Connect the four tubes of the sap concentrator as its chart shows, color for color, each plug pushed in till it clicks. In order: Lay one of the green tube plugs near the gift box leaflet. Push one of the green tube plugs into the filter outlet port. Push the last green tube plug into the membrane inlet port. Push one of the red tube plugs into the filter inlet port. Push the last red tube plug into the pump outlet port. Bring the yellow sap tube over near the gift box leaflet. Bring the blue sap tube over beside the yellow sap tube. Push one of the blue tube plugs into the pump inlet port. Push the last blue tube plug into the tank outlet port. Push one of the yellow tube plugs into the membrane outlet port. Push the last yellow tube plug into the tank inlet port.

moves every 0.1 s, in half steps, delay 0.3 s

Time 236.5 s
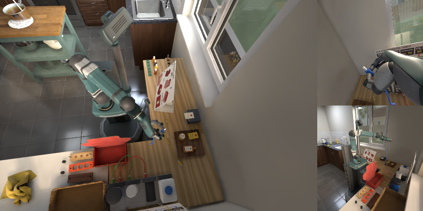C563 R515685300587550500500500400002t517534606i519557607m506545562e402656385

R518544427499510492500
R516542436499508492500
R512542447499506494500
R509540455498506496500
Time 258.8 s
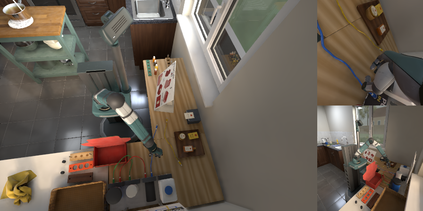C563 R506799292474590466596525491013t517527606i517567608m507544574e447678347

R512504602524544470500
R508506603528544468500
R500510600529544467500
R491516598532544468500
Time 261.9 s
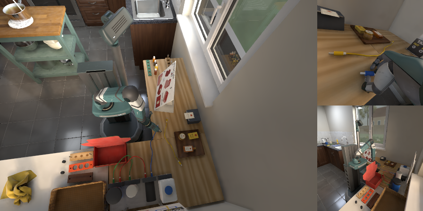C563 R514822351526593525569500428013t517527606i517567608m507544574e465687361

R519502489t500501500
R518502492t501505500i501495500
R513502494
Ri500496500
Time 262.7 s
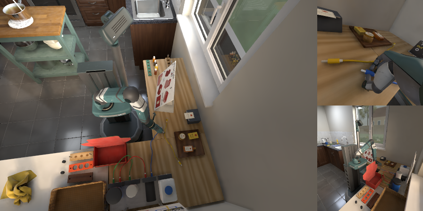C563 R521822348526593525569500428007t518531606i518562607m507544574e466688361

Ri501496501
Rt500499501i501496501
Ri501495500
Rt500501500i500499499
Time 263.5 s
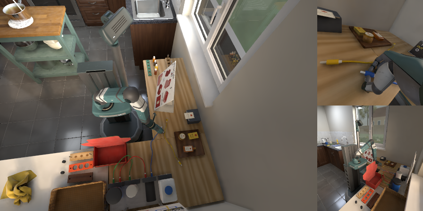C563 R521822348526593525569500428006t517528606i519554608m507544574e466688360

R496500482509516490500t500507496i502489494m500500497
R495502478510520487500t499503498i501492497m500500497
R496502476510520487500t499502498i500493497m500500497
R497502473510520487500t499503497i500491495m500500497
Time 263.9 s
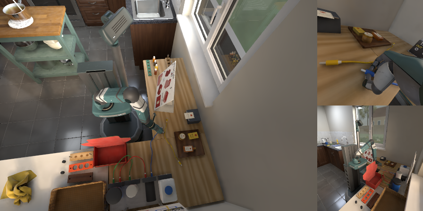C563 R521822347530592526566500425002t519532607i520555608m507544570e466689359

R497502473510520487500t499504496i501490494m500500497
R499502472510520487500t499506496i502489493m500500497
R502498471514520492500t499507496i502488493m500500497
R510488467519520505500t499508495i502487492m500501498
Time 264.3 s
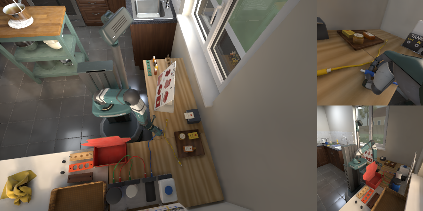C563 R521822341542587527554500416002t519532607i519555609m507544567e467691356

R519478463525522517500t499507495i503488493
R527470457534526527500t498505496i502490495m500501499
R530466450538532531500t498504496i502491495
R530466443539540529500t498505496i502489494
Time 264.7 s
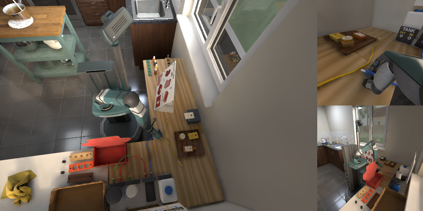C563 R523820335547583530540510409002t519533607i519555608m507544563e464689354

R528470440536548523500t499506495i503487492
R525478439532554514500t500507495i503486492
R525484439527556508500t500508495
R524490439524558505500t499508495
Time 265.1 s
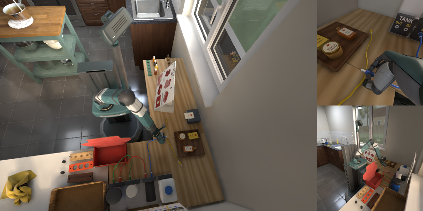C563 R529813325540582542510541409002t518533607i518556609m507545563e460686352

R522494440520562500500
R517496440518562496500
R512498438515562495500
R504500435515564494500
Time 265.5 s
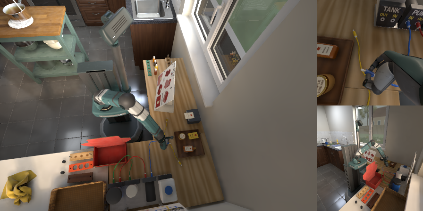C563 R536810312553576538471558424002t518533607i518555609m507545563e462691348

R498502431512564493500
R492504427511564491500
R487506425510564489500
R482508418509564490500
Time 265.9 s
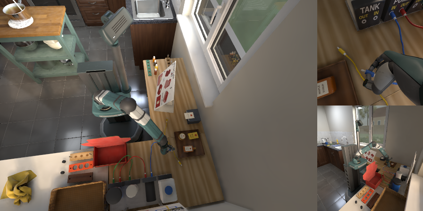C563 R539809298569570517443568453002t518533607i518555609m507545563e463696343

R478508416508560488500
R478508420506554489500
R479508428504544489500
R484506444501532493500
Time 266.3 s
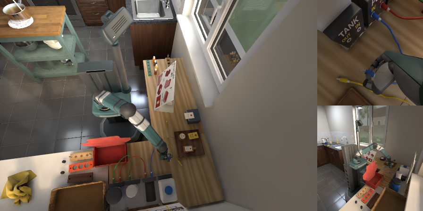C563 R536810280576564487435575488002t518533607i518555609m507545563e462701336

R486502458499520494500
R493500479499510498500t499506495i503488493
R497500493500504500500t499502497i502491495
Rt498501497i502492495
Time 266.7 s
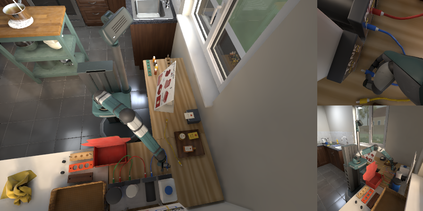C563 R532812265573559467440579509002t518533607i518555609m507545563e460705331

hold
hold
hold
hold
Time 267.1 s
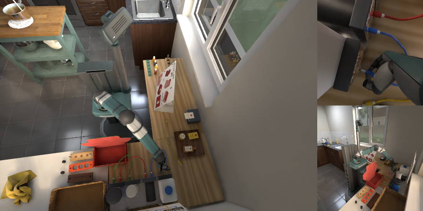C563 R532812263573559465441580511003t517532607i519555609m507545563e460706331

R501498497
R503496492t500504497
R502496490
R503498492
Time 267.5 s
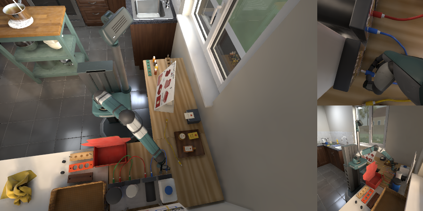C563 R532812263573559465441580511004t516531606i520555608m507545563e460706331

R501500493
R501502493
R499502494
R499500494i501491496
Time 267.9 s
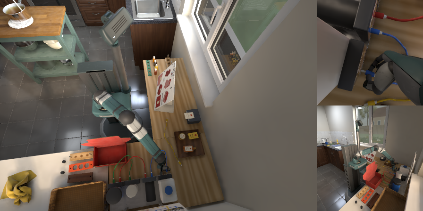C563 R532811261573559465441580511003t516532607i519555608m507545563e460707330

Rt501505497i501490495
Rt502506496i501489494
Rt502507495i502488493
R502498499
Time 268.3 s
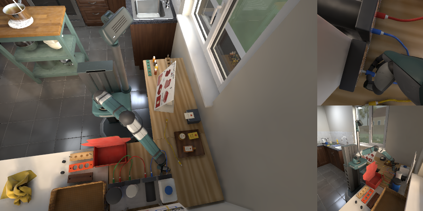C563 R532811260573559465441580511003t515532606i519555608m507545563e460708330

hold
Rt501505495i500488493
Rt501502497i500491495
hold
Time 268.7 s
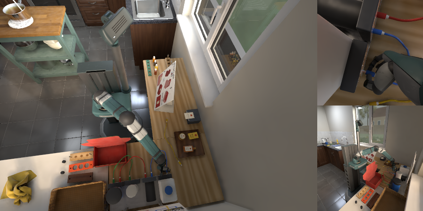C563 R533811260573559465441580511002t516533607i520555609m507545563e460708329

Ri500491495
hold
hold
hold
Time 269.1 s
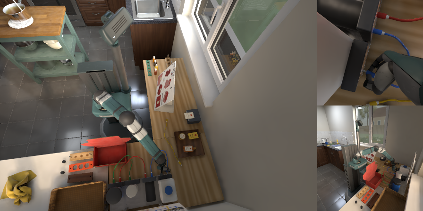C563 R533811260573559465441580511003t517532607i518555609m507545563e460708329

hold
hold
hold
hold
hold
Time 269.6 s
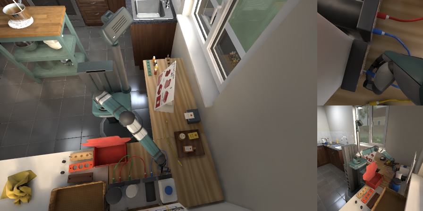C563 R533811260573559465441580511003t517532607i519555609m507545563e460708329

hold
hold
hold
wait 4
Rt501504497i502490495
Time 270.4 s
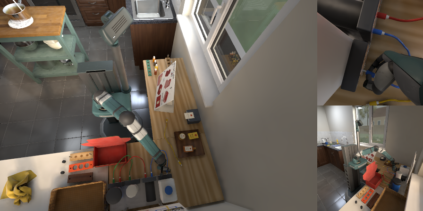C563 R533811260573559465441580511003t517532606i519555609m507545563e460708329

Rt501503497i502492495
hold
hold
hold
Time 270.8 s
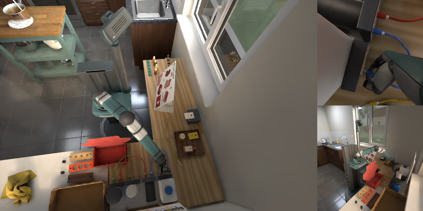C563 R533811260573559465441580511003t517532607i519555609m507545563e460708329

R497500499499494503500
R497500497497488503500
R497500497497488503500
R496500495497488503500t501504497i501490495
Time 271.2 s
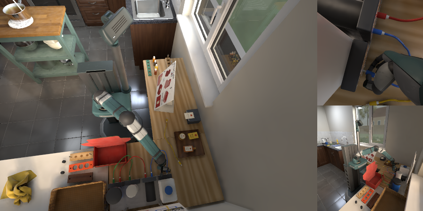C563 R533811260573559465440580510003t517532606i520555609m507545563e460708329

R496500495499492503500t501505496i501489494
Rt501507496i501488493
R500498496t501508495i500487492
Rt502509494i501486491
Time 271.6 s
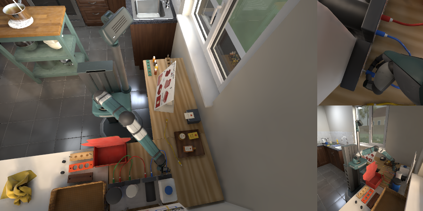C563 R532812260574561471437578503002t517533607i521555609m507545563e460708329

Ri503485491
hold
R499500498i503486491
hold
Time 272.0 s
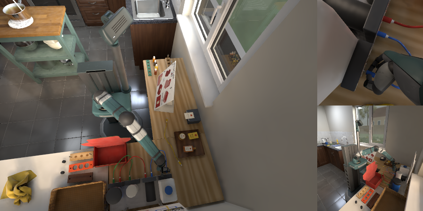C563 R532811259574561471437578503002t516533607i519555609m507545563e460708329

hold
R500500496t503513492i504483489
R500500491t503513491i504482488
R501498488
R501498488
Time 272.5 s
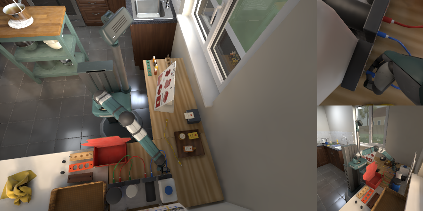C563 R532811259574561471437578503002t516533607i519555609m507545563e460709329

hold
hold
R499500494
hold
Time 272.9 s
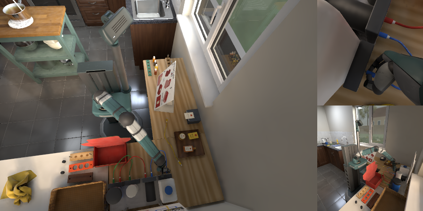C563 R532811258574561471437578503002t516533607i519555609m507545563e460709328

hold
Rt504513492i504483489
Rt502506496i502491495
R501500497t500499500i500499500
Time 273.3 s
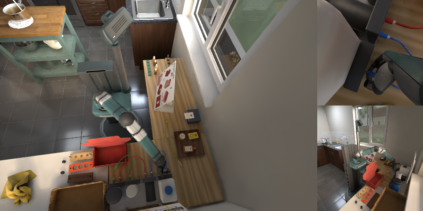C563 R532811258574561471437578503002t516533607i519555609m507545563e460709328

Rt500497500i500502500
R501498502t500495501i499504500
R499498513t501493501i499509499m500499503
R499498527t501495499i499508498m500499506
R498500531t502501499i500504499
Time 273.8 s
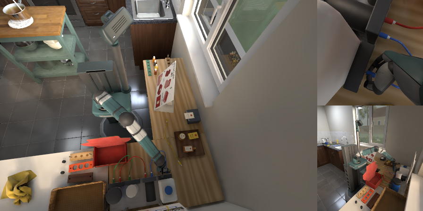C563 R532811258574561471437578503005t515531607i518557609m507545563e460709328

R500502530t502506499i501495500m499499509
Rt501505500i500495500
R501500502500500500500t500505500i500495500
R500502496t500503500i500495500
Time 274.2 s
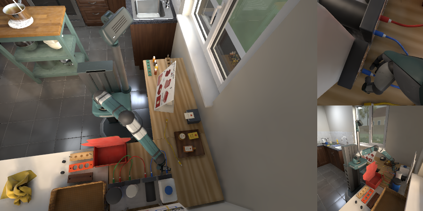C563 R532811263574560471438578503012t517527607i518565608m507544568e460705331

Ri500495500
Rt501502500i501494500m500501500
Rt500503500i501494500
Rt500502500i500499500
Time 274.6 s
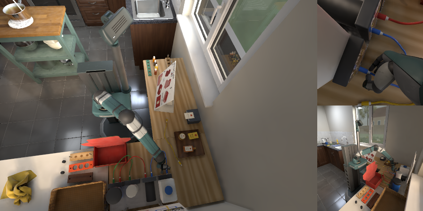C563 R532811264574560471438578503002t517533607i518558608m506543574e460706331

Rt501505497i501495496m500500499
Rt501510494i502489493m500500497
R499500494t502515491i503485490
R500498489m500500497
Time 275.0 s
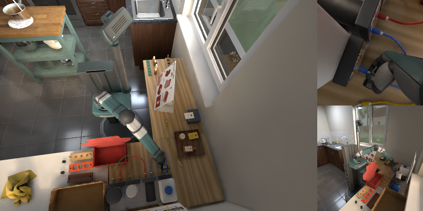C563 R532811264574560471438578503000t517534607i519555609m506544574e460706331

R502496484m500500497
R505494481m500500497
R506494478m500500497
R506494473
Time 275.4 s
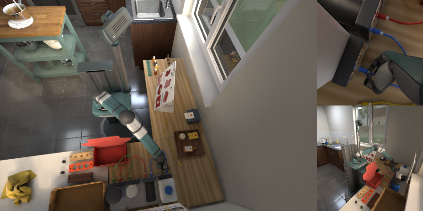C563 R532812264574561472437578503000t517536606i519553607m506544570e460706330

R507494471i503486492m500500497
R508494473
Ri503486492m500500497
hold
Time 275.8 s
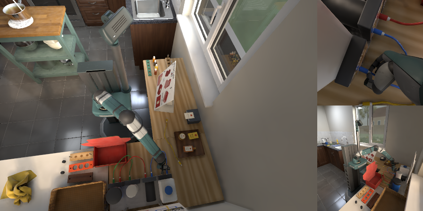C563 R532812262574561472437578503000t517537605i519554607m506544567e460708330

R508492474499500498500
Rm500501499
R507492475
R503496488
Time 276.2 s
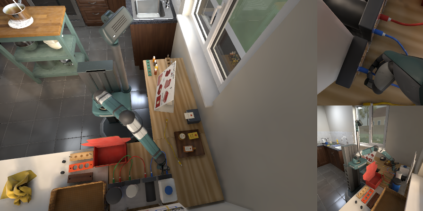C563 R532812262574561472437577503000t516537605i519554607m506544564e460708330

R500498500t503512493
R499498503t502507496i502492495m500500502
R496496506t501498499i499504499m500500504
R482486514t501492502i498512500m500499510
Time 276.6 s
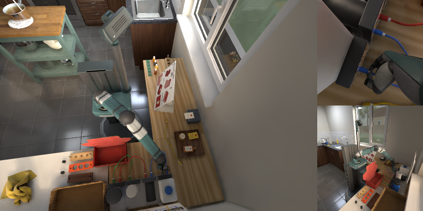C563 R532812262574561471437578503000t517537606i519554607m506545563e460707330

R472474526498496501500t500491501i498513500
R478460540493478503500i498509501m500500506
R492456547487456506500t500497499
R512460543482440508500m500500501
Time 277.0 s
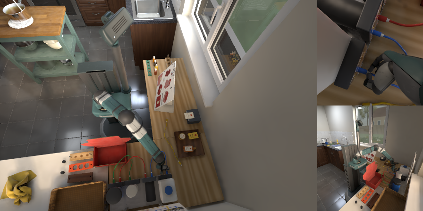C563 R529810264574561471438578503005t517532607i518561607m506544570e458701332

R529466535476430510500
R535476526474428509500
R534482518472428510500
R529486511471428513500
